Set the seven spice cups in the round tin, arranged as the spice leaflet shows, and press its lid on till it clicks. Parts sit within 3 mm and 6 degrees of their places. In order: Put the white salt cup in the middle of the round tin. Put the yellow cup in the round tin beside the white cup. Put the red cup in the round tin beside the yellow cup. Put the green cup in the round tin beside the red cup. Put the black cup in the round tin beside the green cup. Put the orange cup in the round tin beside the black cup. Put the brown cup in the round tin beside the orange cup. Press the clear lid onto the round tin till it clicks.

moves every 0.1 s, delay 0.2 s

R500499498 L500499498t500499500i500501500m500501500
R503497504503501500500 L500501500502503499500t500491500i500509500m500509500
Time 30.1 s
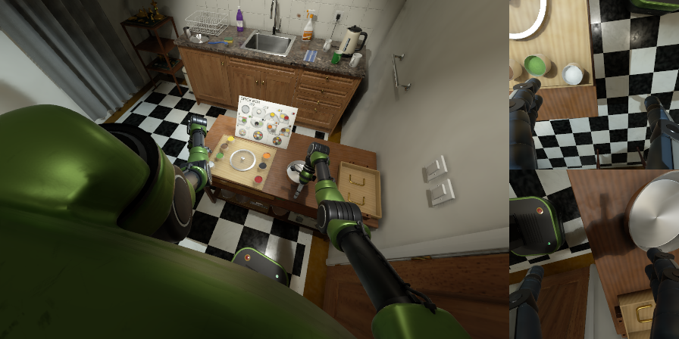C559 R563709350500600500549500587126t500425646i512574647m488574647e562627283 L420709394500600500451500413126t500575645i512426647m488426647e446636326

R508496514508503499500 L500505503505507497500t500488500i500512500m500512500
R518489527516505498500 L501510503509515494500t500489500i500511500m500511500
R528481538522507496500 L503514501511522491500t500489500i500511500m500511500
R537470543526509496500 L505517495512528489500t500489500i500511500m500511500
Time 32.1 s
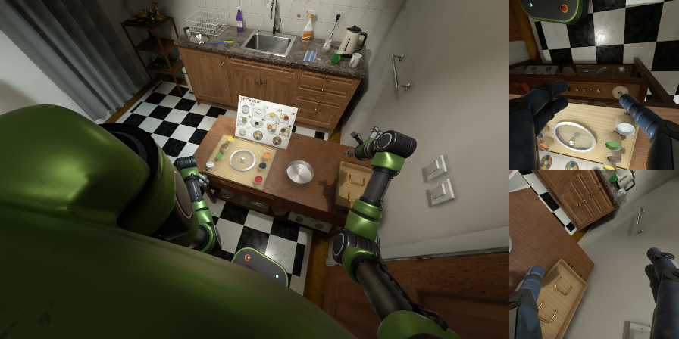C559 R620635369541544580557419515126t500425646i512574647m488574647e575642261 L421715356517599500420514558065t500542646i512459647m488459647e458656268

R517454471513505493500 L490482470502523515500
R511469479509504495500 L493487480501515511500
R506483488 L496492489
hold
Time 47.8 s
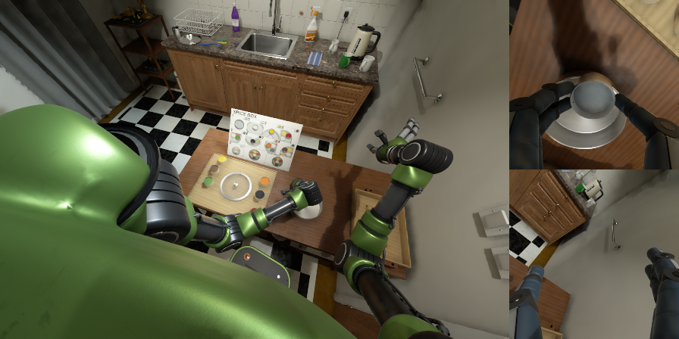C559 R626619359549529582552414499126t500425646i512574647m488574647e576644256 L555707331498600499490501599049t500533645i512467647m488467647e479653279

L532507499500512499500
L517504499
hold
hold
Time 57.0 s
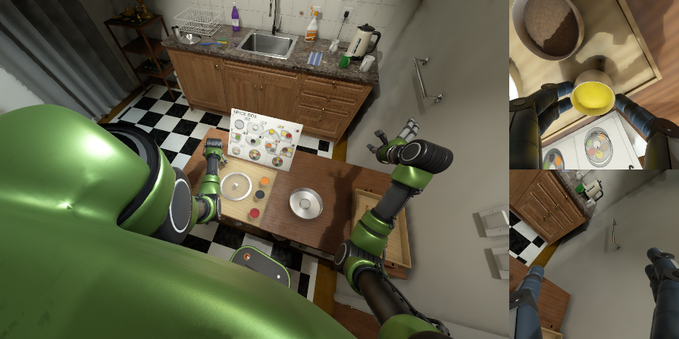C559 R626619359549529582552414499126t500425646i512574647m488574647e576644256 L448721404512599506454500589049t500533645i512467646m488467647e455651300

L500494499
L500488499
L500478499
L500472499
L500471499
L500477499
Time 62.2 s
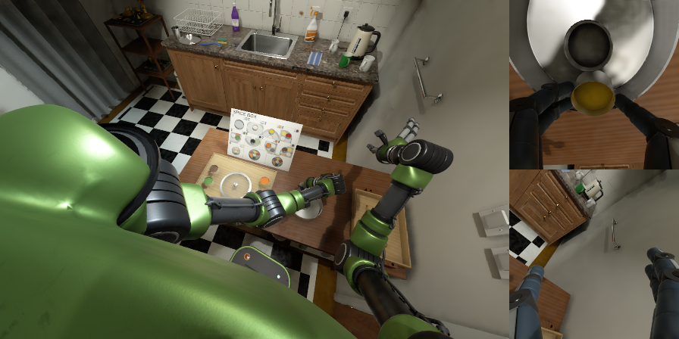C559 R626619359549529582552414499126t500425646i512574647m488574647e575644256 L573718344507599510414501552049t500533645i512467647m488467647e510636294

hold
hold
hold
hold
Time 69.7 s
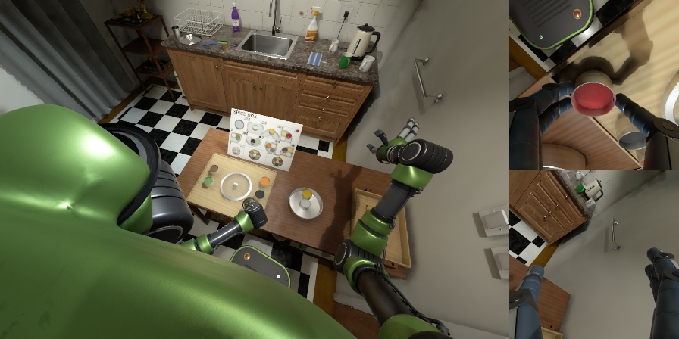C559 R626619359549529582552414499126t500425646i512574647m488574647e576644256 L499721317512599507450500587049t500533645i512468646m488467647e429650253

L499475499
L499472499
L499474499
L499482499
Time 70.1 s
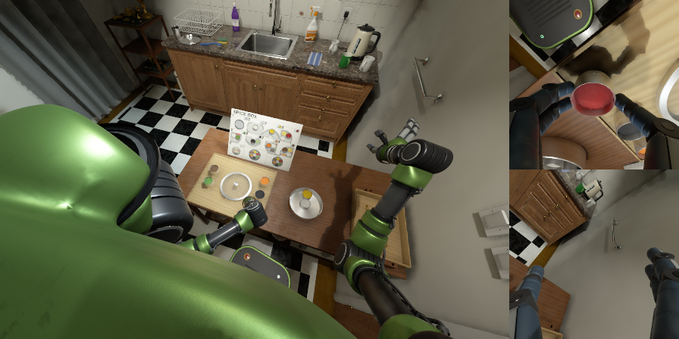C559 R626619359549529582552414499126t500425646i512574647m488574647e576644256 L499714317512599507450500587049t500533645i512468646m488467647e429649252

hold
hold
hold
hold
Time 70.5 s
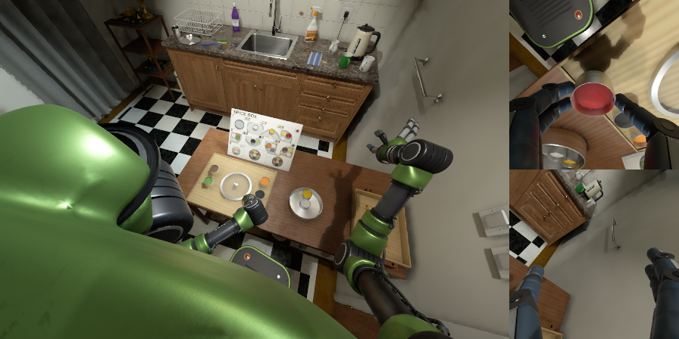C559 R626619359549529582552414499126t500425646i512574647m488574647e576644256 L499710317512599507450500587049t500533645i512468646m488467647e428649252

L506495501500501500500
L513491502500503500500
L529487505500506500500
L543486508500508500500
L558488511500510500500
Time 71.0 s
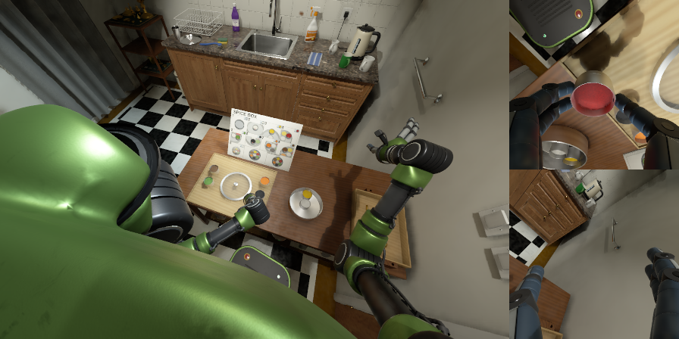C559 R626619359549529582552414499126t500425646i512574647m488574647e576644256 L503708318512599506452500588049t500533645i512468646m488467647e431650254

L566493512500512500500
L571496513500513499500
L572498513500514499500
L572499513500514499500
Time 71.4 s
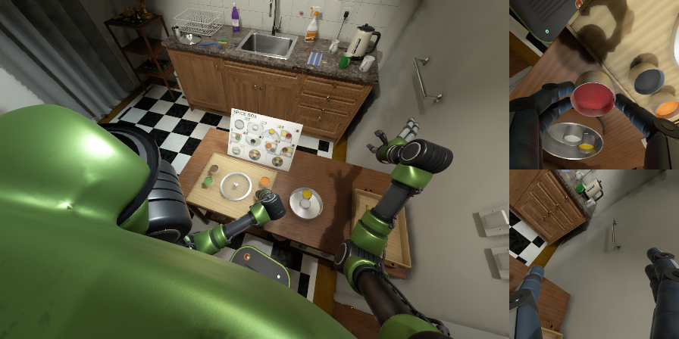C559 R626619359549529582552414499126t500425646i512574647m488574647e576644256 L523705322512599505464500593049t500533645i512468646m488467647e445655264

L572499513500513499500
L572499514500513499500
L572499514500513499500
L571500514500513499500
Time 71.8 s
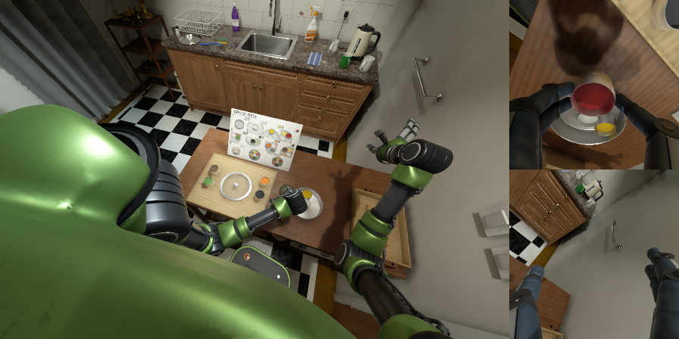C559 R626619359549529582552414499126t500425646i512574647m488574647e576644256 L546706326513599503478500598049t500533645i512468646m488467647e464655273

L569501513500513500500
L565504513500512499500
L559507511501511499500
L545508508501509499500
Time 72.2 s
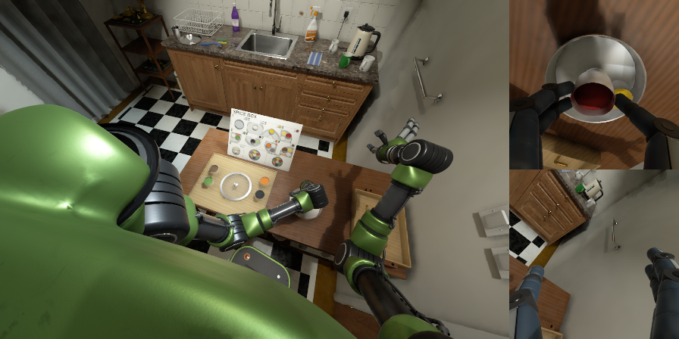C559 R626619359549529582552414499126t500425646i512574647m488574647e575644256 L572707331513599500494501600049t500533645i512468646m488467647e483652280

L531507505500506499500
L516504503
L507501501500502499500
L501500500
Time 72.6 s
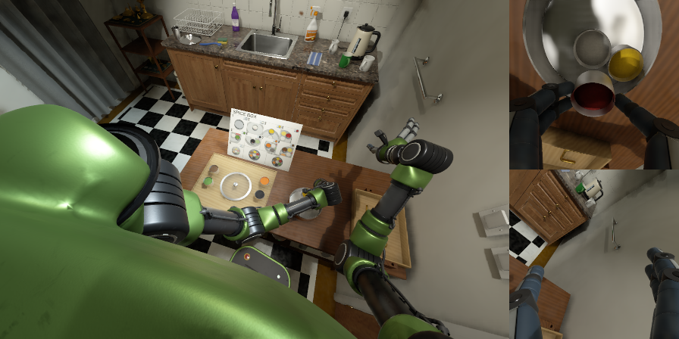C559 R626619359549529582552414499126t500425646i512574647m488574647e575644256 L582709333514599499501501600049t500533645i512468646m488467647e493647284

hold
hold
L499502499500501500500
L499505499500502500500
L499508499
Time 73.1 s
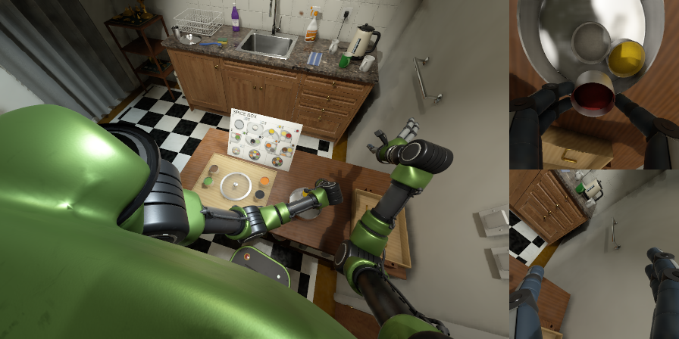C559 R626619359549529582552414499126t500425646i512574647m488574647e575644256 L583709333514599499502500600049t500533645i512468646m488467647e494647284

L500510500500502500500
L500512500
L500515500
L499518500
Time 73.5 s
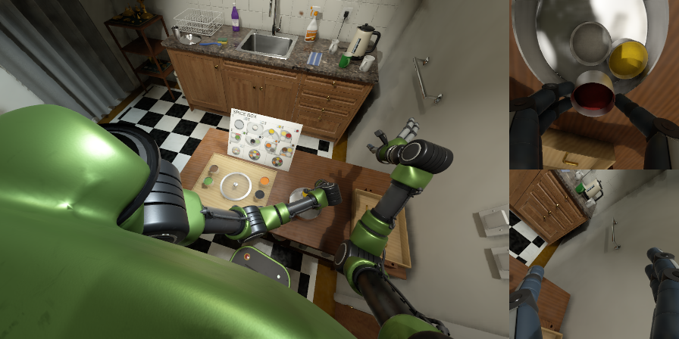C559 R626619359549529582552414499126t500425646i512574647m488574647e575644256 L583712333514599499504501600049t500533645i512468646m488467647e494647285

L498521500
L498520500
L498517500
L498511500
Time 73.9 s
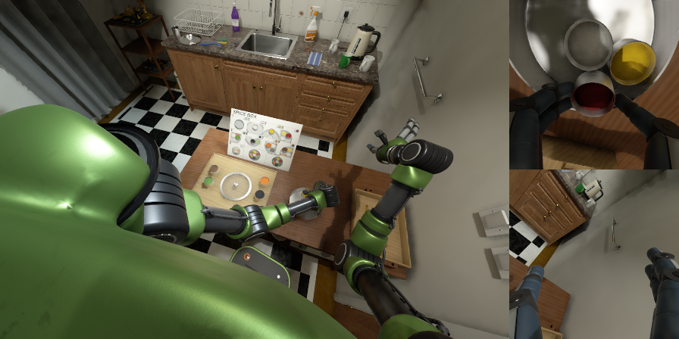C559 R626619359549529582552414499126t500425646i512574647m488574647e575644256 L583718333514599499505501600049t500533645i512468646m488467647e496646285

hold
hold
hold
Lt500494499i500505499m500506499
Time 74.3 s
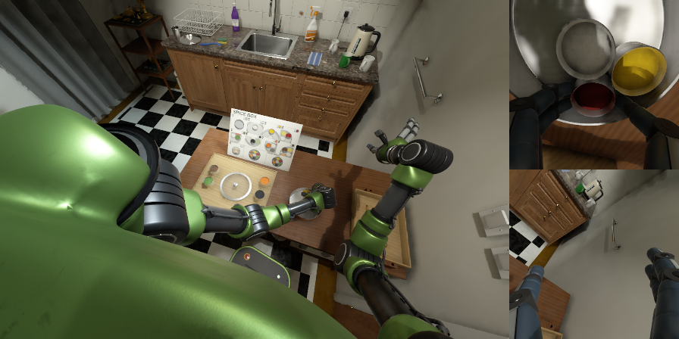C559 R626619359549529582552414499126t500425646i512574647m488574647e575644256 L583722334514599499505501600049t500533645i512468646m488467647e496646285

Lt500498500i500502500m500502500
Lt500501500i500499500m500499500
Lt500502500i500498500m500498500
Lt500502500i500497500m500497500
hold
Lt500501500m500499500
Lt500501500
Lt500501500
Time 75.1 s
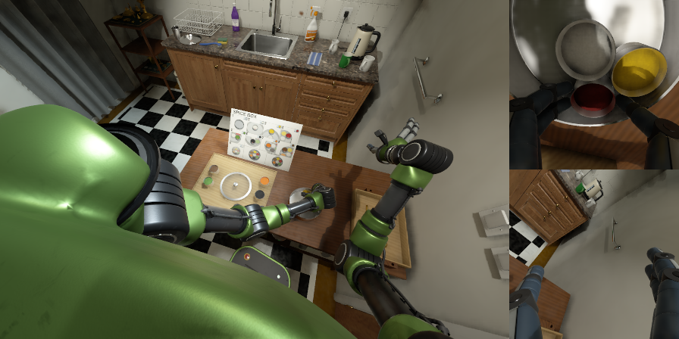C559 R626619359549529582552414499126t500425646i512574647m488574647e575644256 L583722334514599499505501600056t500537645i512464646m488464647e496646285

hold
Lt500501500
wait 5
L499498500
hold
hold
hold
L499493500
L499485500t500504500i500496500m500497500
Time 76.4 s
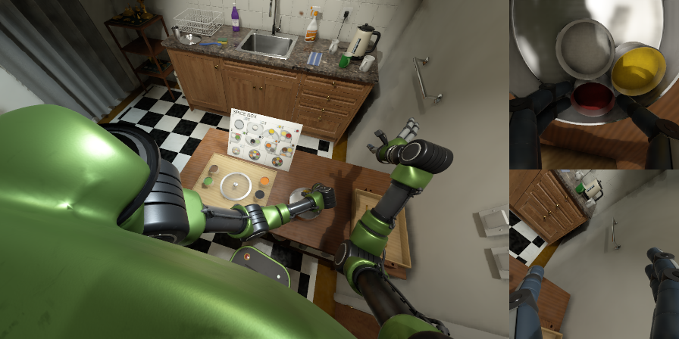C559 R626619359549529582552414499126t500425646i512574647m488574647e575644256 L583722334514599499505501600056t500537645i512464646m488464647e496646285

L497472500
L490463501500499501500
L470467505500497501500
L447477510500495502500
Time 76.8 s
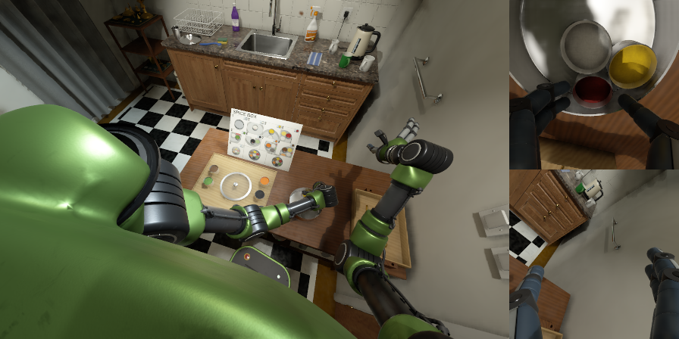C559 R626619359549529582552414499126t500425646i512574647m488574647e575644256 L581713334514599499504500600062t500540645i512461646m488461647e494647285

L427489514500493502500
L418495516500492502500
L414499516500492502500
L414500516500492503500
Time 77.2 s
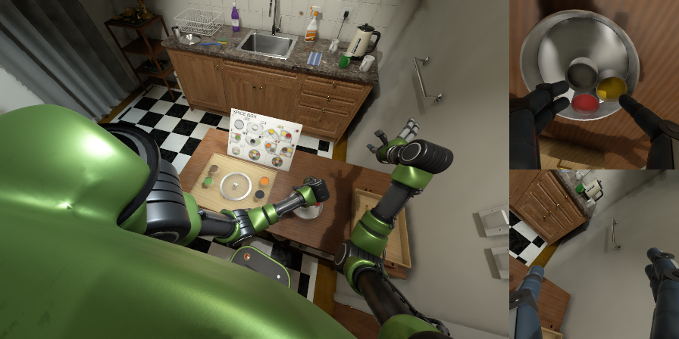C559 R626619359549529582552414499126t500425646i512574647m488574647e575644256 L563709338512599500498500600063t500541645i512461646m488461647e479652281

L414500516500492503500
L415500517500491503500
L415500517500491503500
L415500516500491503500
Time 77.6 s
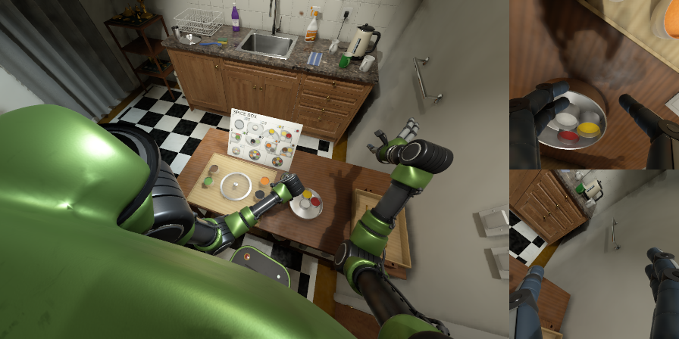C559 R626619359549529582552414499126t500425646i512574647m488574647e576644256 L535709344510600500489501599063t500541645i512461646m488461647e462655274

L414500516500492503500
L414500516500492503500
L414499517500492503500
L415499517501492503500
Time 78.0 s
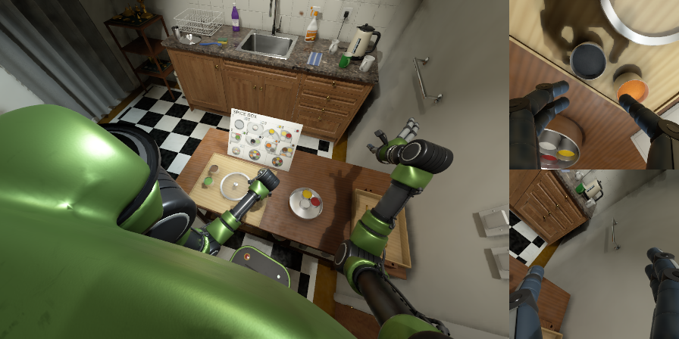C559 R626619359549529582552414499126t500425646i512574647m488574647e576644256 L504709350507600500478501598063t500541645i512461646m488461647e453655264

L415499517500492503500
L415500516500491503500
L414500517500491503500
L414501517500491503500
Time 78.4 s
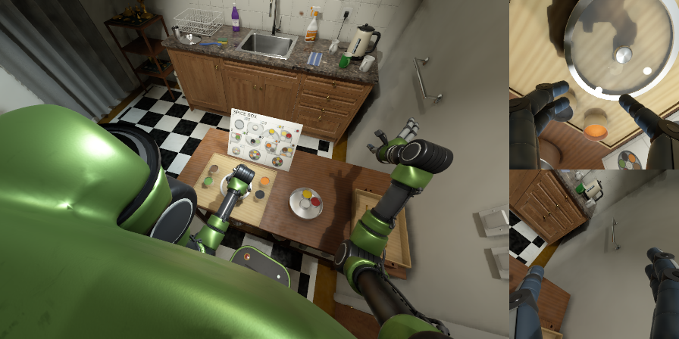C559 R626619359549529582552414499126t500425646i512574647m488574647e576644256 L480709355505600500470501595063t500541645i512461646m488461647e453655257

L414502517500492503500
L416504517500492503500
L423507515500493503500
L432508513500493503500
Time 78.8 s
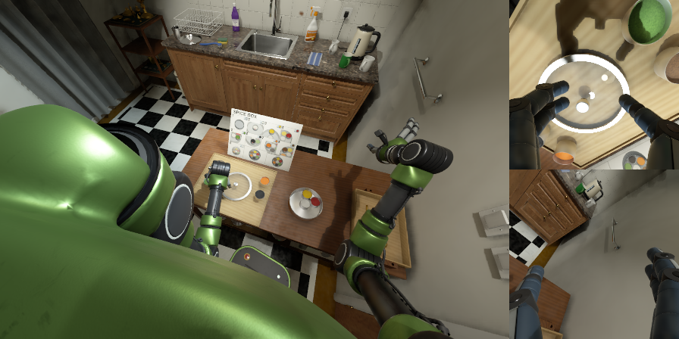C559 R626619359549529582552414499126t500425646i512574647m488574647e576644256 L452710360503600500461501592063t500541645i512461646m488461647e458655258

L449507510
L465505507500497502500
L481503503
L491501501
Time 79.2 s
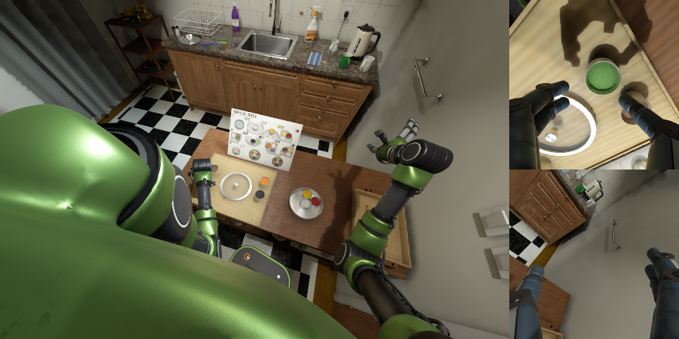C559 R626619359549529582552414499126t500425646i512574647m488574647e576644256 L434712364501600500456501590063t500541645i512461646m488461647e459655263

hold
L499499500
hold
hold
L500503499
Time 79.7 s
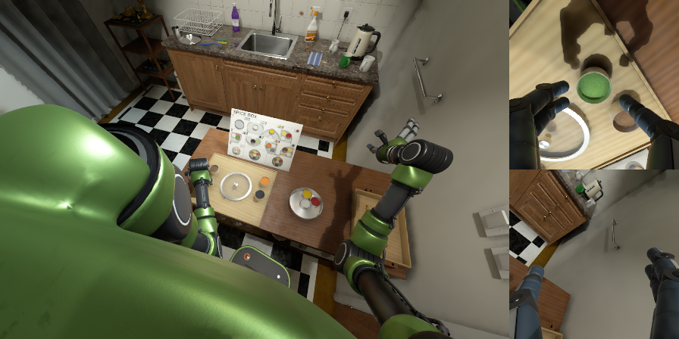C559 R626619359549529582552414499126t500425646i512574647m488574647e576644256 L431713365500600500455500589063t500541645i512461646m488461647e459656265

L500507499
L500514499
L500518499
L500518499
L500514499
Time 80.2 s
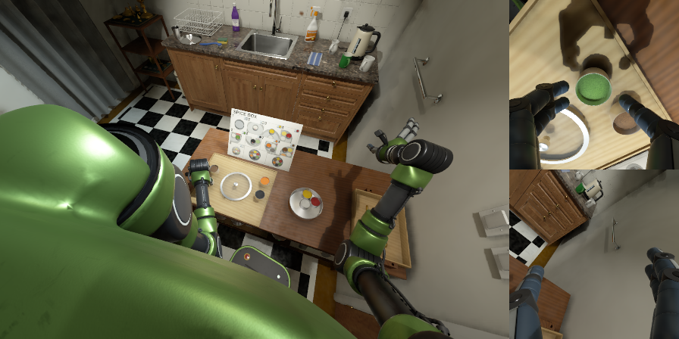C559 R626619359549529582552414499126t500425646i512574647m488574647e576644256 L431715365500600500455500589063t500541645i512461646m488461647e459656265

L500508499
L500504499
hold
Lt500496500i500504500m500504500
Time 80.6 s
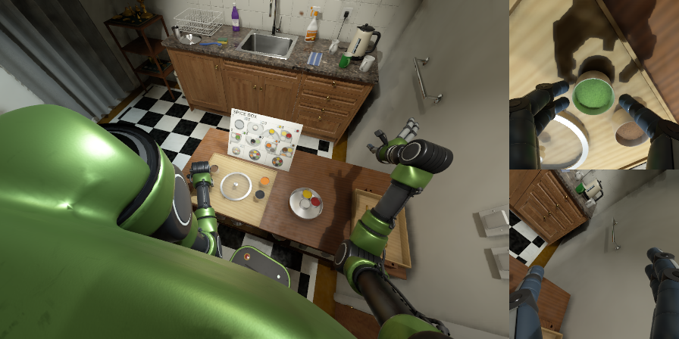C559 R626619359549529582552414499126t500425646i512574647m488574647e576644256 L431720365500600500455500589063t500541645i512461646m488461647e459656265

Lt500488500i500511500m500511500
Lt500496500i500503500m500503500
Lt500498500i500502500m500502500
Lt500499500i500501500m500502500
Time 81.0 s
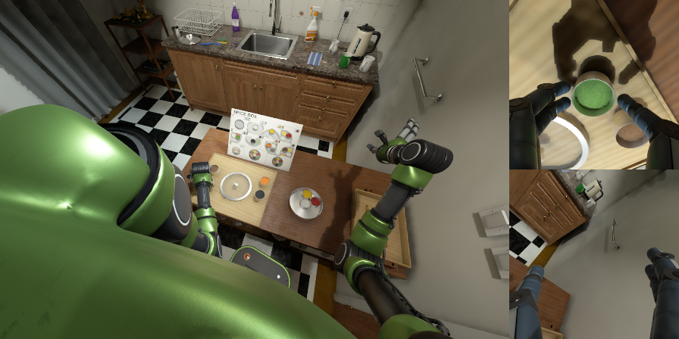C559 R626619359549529582552414499126t500425646i512574647m488574647e576644256 L431720365500600500455500589051t500534645i512466647m488466647e459656265

Lt500494499i500505499m500505499
Lt500491499i500507499m500508499
Lt500491499i500507499
Li500507499m500508498
Lt500491498
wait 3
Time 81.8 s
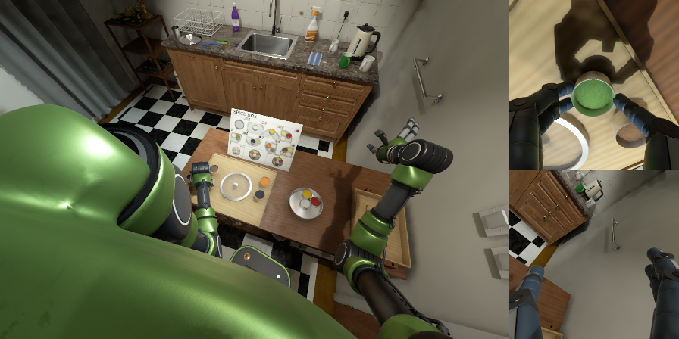C559 R626619359549529582552414499126t500425646i512574647m488574647e576644256 L431720365500600500455500589048t500533645i512467646m488467646e459656265

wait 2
L500494499
L500489499
L500479499
L500472498
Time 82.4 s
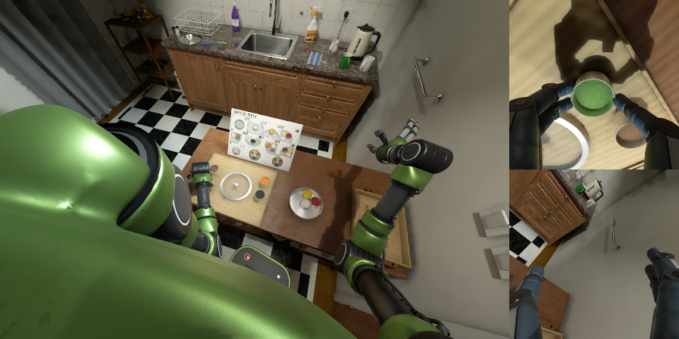C559 R626619359549529582552414499126t500425646i512574647m488574647e576644256 L431720365500600500455500589048t500533645i512467646m488467646e459656265

L500471499
L500477499
L500486499
hold
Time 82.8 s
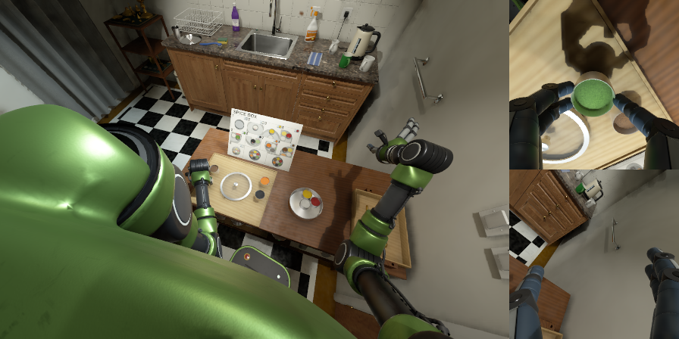C559 R626619359549529582552414499126t500425646i512574647m488574647e576644256 L432711365500600500455500589048t500533645i512467646m488467646e459656264

hold
hold
hold
L505495498500501500500
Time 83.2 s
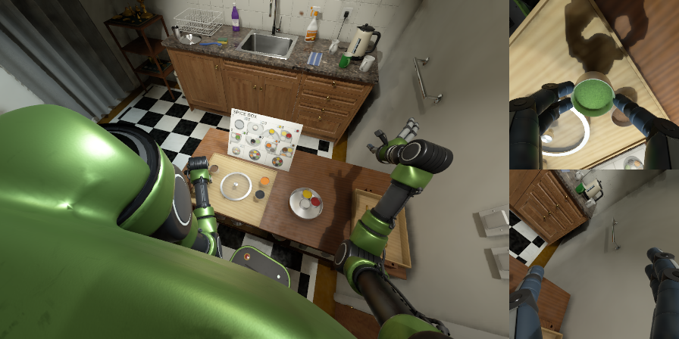C559 R626619359549529582552414499126t500425646i512574647m488574647e576644256 L432709364500600500455500589048t500533645i512467646m488467646e459656264

L512491495500503500500
L527487491500508500500
L543485486500512500500
L560488481500517500500
L572492476500521500500
